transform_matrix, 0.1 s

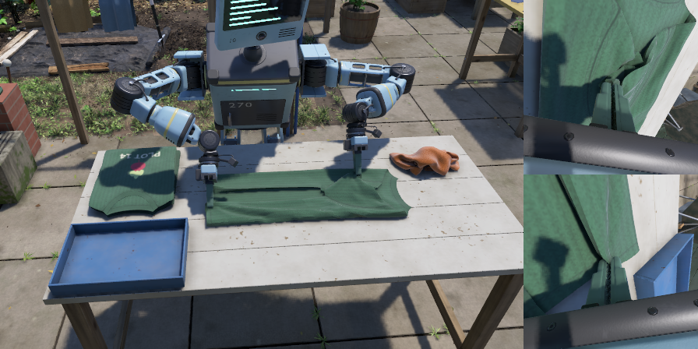R 600 -167 832, 72 -1 -69, 69 1 72, 3. L 487 353 853, 60 1 -80, 80 0 60, 2. Base. Camera 1661 -64 1798, -78 5 -63, 6 100 0
right matrix: -0.003 0.694 0.720 0.600 1.000 0.011 -0.006 -0.167 -0.012 0.720 -0.694 0.832; gripper: 0.003
left matrix: -0.008 0.801 0.598 0.487 1.000 0.004 0.008 0.353 0.003 0.598 -0.801 0.853; gripper: 0.002
base: 0.000 0.000 0.000

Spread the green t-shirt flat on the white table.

right matrix: -0.003 0.694 0.720 0.599 1.000 0.011 -0.006 -0.167 -0.012 0.720 -0.694 0.831; gripper: 0.000
left matrix: -0.008 0.802 0.598 0.485 1.000 0.005 0.008 0.354 0.003 0.598 -0.802 0.851; gripper: 0.001
